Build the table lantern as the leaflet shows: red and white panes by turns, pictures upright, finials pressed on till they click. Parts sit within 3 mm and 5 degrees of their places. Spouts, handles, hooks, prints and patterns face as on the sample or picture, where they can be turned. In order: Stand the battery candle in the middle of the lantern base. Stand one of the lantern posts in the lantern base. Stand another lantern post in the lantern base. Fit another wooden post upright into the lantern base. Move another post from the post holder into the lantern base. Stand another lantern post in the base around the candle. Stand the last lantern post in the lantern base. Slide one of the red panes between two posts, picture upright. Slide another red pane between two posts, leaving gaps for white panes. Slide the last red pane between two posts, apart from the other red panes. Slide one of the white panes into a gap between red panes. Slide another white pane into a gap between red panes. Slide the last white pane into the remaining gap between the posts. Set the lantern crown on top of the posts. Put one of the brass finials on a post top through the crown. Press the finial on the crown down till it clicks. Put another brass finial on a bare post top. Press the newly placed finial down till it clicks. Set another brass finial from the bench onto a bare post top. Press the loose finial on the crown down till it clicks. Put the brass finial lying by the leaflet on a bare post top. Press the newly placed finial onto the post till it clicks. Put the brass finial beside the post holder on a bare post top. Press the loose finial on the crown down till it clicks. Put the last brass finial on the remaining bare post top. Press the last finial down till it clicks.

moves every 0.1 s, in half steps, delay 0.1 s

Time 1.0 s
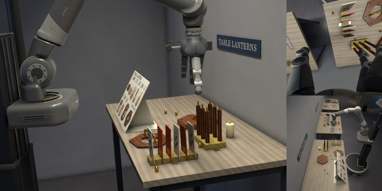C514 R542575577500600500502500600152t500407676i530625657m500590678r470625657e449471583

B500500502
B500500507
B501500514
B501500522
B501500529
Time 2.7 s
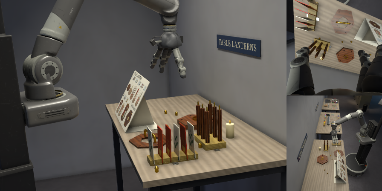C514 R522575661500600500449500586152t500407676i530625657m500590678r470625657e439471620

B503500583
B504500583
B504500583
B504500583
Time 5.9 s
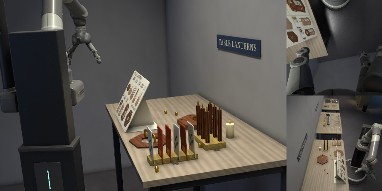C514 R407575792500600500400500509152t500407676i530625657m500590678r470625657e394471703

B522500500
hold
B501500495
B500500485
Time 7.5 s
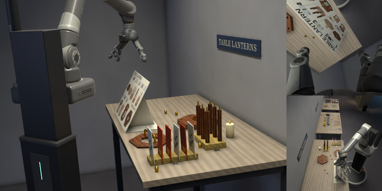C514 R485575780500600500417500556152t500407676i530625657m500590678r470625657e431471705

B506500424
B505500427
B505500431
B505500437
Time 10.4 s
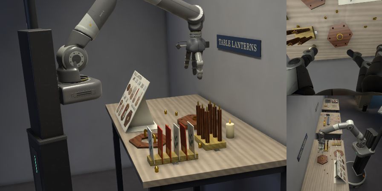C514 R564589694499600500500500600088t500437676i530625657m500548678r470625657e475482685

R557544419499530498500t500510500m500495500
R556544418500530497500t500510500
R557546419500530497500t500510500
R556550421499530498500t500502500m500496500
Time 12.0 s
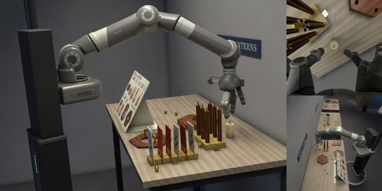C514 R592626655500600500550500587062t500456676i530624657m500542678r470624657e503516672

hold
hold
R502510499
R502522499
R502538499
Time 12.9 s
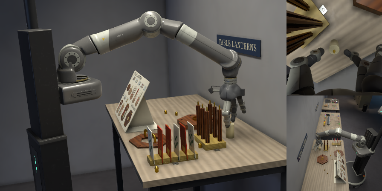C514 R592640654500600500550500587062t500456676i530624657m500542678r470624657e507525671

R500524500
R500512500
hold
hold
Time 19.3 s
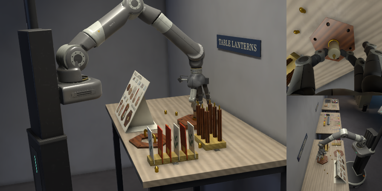C514 R562633709500600501550499587032t500471675i530595676m500526677r470595676e485502702

R500514500
R500516500500500500500
hold
hold
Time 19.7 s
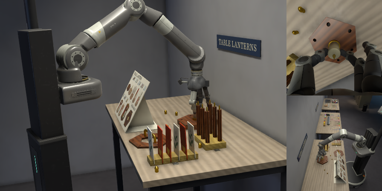C514 R562636709499600501550500586032t500471675i530595676m500526677r470595676e486504702

Rt500511497m500484495
Rt500504499m500494499
R500502500t500499500m500501500
Rt500498500m500502500
Rt500497500m500503500
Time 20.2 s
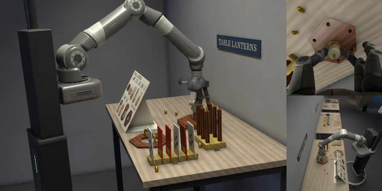C514 R561636709499600501550499586035t500469675i530595676m500528678r470595676e486504702

Rt500496500m500503500
Rt500492500i500514492m500508500r500514492
Rt500494500i500519489r500519489
Ri500520488r500520488
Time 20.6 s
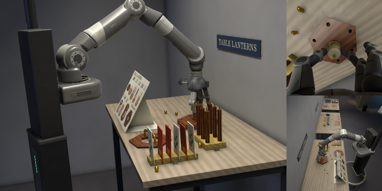C514 R561637709499600501550500586048t500463676i530606670m500535678r470606670e486504702

Ri500516489r500516489
R500496500i500511492r500511492
R500486500i500507494r500507494
R500472500
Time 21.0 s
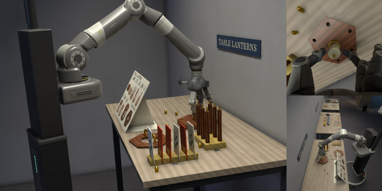C514 R562635709499600501550499587052t500461675i530623659m500537678r470623659e486503702

R500452500i500502498r500502498
R497438500
R500444500
R500464500
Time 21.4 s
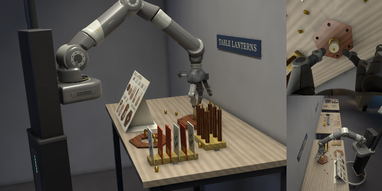C514 R561624709500600501550499587052t500461675i530624657m500537678r470624657e482497701

R500484500
hold
hold
hold
R500490497t500504500m500496500
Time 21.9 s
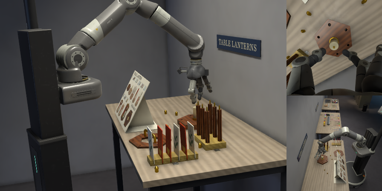C514 R561622709499600501550499587052t500461675i530624657m500537678r470624657e481496701

R502476490t500511500m500488500
R504462471502504499500t500511500
R506454448503508497500t500511500m500488500e488472476
R510450426503512497500t500501500m500498499
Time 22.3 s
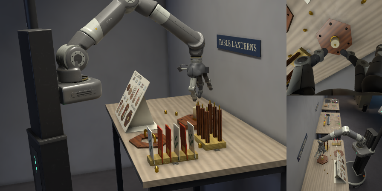C514 R562616705500600502552499585032t500471676i530624657m500526678r470624657e479492697

R511454412503514497500t500505498i500497503m500491497r500497503
R512460403506514498500t500504500i500501500m500496500r500501500
R512462397505516496500m500498501
R511462396505516496500m500500502
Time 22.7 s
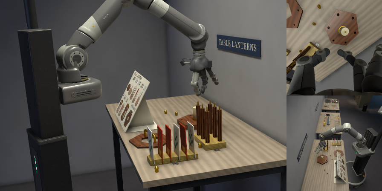C514 R565606685503600505560494580020t500476675i530624658m500519677r470624658e478485686

R511462399505516496500m500497499
R512468400505516496500t500506498i500498502m500488496r500498502
R513478405502514496500t500501500i500500499m500497499r500500499e506496466
R510498426502510496500t500505499i500498502m500493498r500498502e510504478
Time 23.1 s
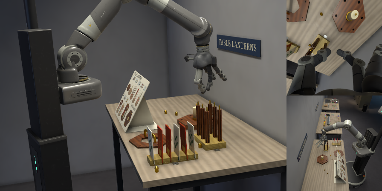C514 R567598663507599508569489571011t500479675i530623659m500513676r470623659e478482676

R506516448502508499500t500499501i500503497m500507502r500503497e514510483
R504526473m500507502
R501524492
R498516501499500498500i500504496m500503501r500504496
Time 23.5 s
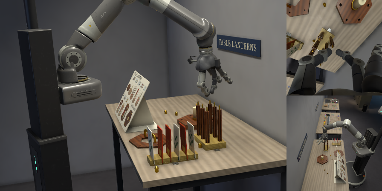C514 R569602653508599509573488568015t500479675i530622660m500518677r470622660e481485674

hold
Ri500504496r500504496
Rr500503497
hold
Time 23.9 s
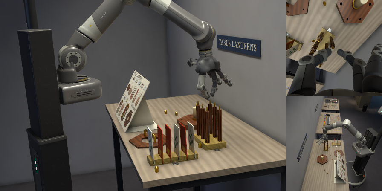C514 R568603653509599508573488568017t500479675i530622660m500519678r470621660e481485674

hold
hold
Rr500503497
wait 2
R502506499r500503497
R502514499
R500526500r500503497
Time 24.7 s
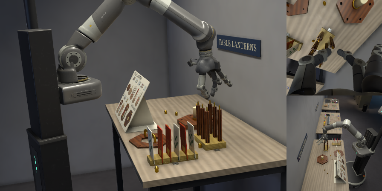C514 R569604653509599508572488568017t500479675i530622660m500519678r470619662e482485674

R499532498r500503497
R499528498r500503497
R500518500r500503497
R500508503r500504497
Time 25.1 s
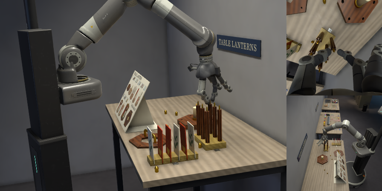C514 R569610653509599508573488568017t500479675i530622660m500519678r470617664e484487674

hold
R500500500
Rr500505496
Rr500505496
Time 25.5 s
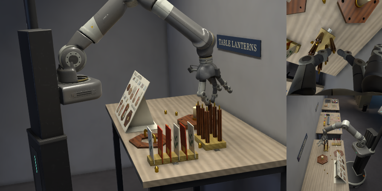C514 R569611653509599508573488568017t500479675i530622660m500519678r470620661e484488674

Rr500504496
Rt500504500i500503497m500496500
hold
Rt500504500m500496500
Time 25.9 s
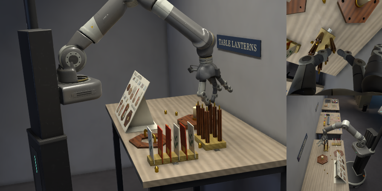C514 R569611653509599508572488568014t500480676i530621660m500518678r470621660e484488674

Rt500504500m500496500
Rt500504500m500496500
Rt500504500m500495500
Rt500504500m500495500
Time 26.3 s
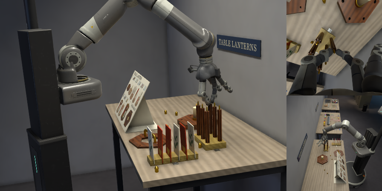C514 R569611653509599508572488568004t500485676i530621661m500513678r470621661e484488674

Rt500502499m500496498
Rt500507497i500501499m500488494r500501499
Rt500512494i500497503m500480490r500497503
R500494500t500514493i500493505m500479489r500494505
R500484500t500514494i500493506m500479490r500493506
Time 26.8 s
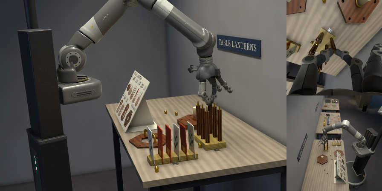C514 R569611653509599508572488568001t500487675i530618663m500511677r470618663e484487674

R500466500i500492506r500493505
R498448501i500492505r500494504
R495436507r500494504
R489432518r500494504
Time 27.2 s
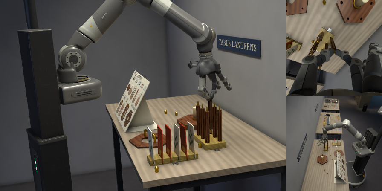C514 R568602653509599508572488568001t500487675i530607670m500511677r470610669e479483674

R480442535i500494503r500495503
R471464559501498502500i500493504
R464480578
R460484589498498501500i500495502r500497501
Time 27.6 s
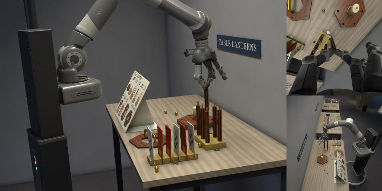C514 R563591663509599509572487568001t500487675i530601674m500511677r470604672e470476677

R463484595500496500500e457480536
R468484598500496500500i500497501r500497502
R474486599i500498501r500495502
R479486602501496502500
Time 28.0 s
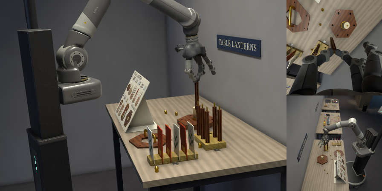C514 R556588684509599508570487570001t500487675i530596676m500511677r470601674e461473685

R486484604r500498501
R492484604501496502500r500498501
R496486600
R504486597500496500500
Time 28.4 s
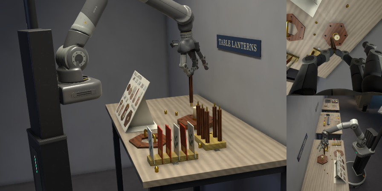C514 R553584707508599509569488572001t500487675i530595676m500511677r470596676e459473691

R506490587
R506500569
R506522550
R506554535503498500500e518526530
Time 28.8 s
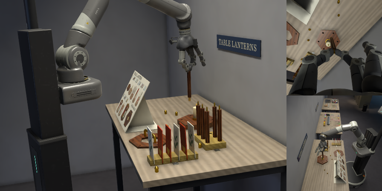C514 R554584724508599509568488573001t500487675i530595676m500511677r470595676e460477698

R504572523
R502576512
R501560502
R499540498
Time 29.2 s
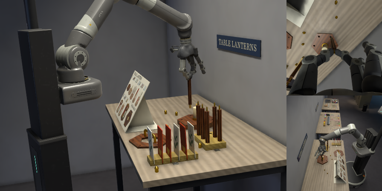C514 R555599729507599509567488573001t500487675i530595676m500511677r470595676e465483703

R500520500
hold
hold
hold
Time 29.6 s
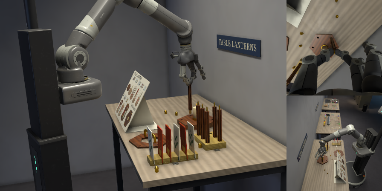C514 R555603729508599510567487573001t500487675i530595676m500511677r470595676e466484703

R499500498499500498500
hold
hold
hold
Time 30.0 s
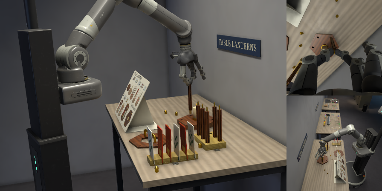C514 R555603729509599509567487573001t500487675i530595676m500511677r470595676e466484703

hold
hold
R500500500500502500500t500515493m500476489
R500502500498506501500t500517492m500475487
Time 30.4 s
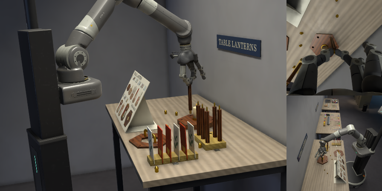C514 R555603729509599509567487573001t500487675i530595676m500511677r470595676e466484703

R498506501498508501500m500474487
R500506503500508500500r500499500
R498504501500508500500
R500504500498508501500
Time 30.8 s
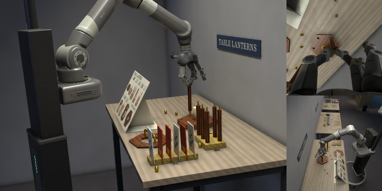C514 R555604729509599508571488569000t500487675i530595676m500511677r470594676e466485705

R498508501498508501500
R500510503
R500514500500502500500
R499518498
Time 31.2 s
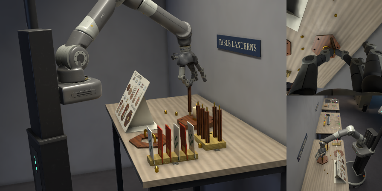C514 R555606729508599507574489566000t500487675i530595676m500511677r470594676e466486706

R499532498
R498544501
R496556501500500503500
R494566502
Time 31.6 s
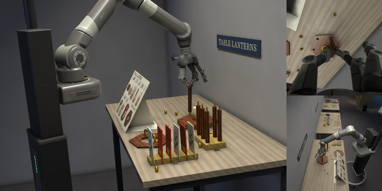C514 R555607729510599508575487565000t500490673i530595676m500513676r470594676e467486706

hold
R488554502
R488544502
R491536502
